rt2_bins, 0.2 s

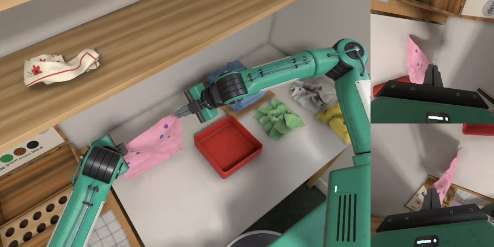R 605 55 268, 50 56 -67, -79 -3 -61, 2. L 599 292 264, 61 -17 -77, 79 4 61, 2. Base. Camera 134 279 938, 52 -26 -81, -53 -84 -7

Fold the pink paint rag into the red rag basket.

0 128 128 128 128 128 128 255 128 128 128 128 128 128 255 128 128 128
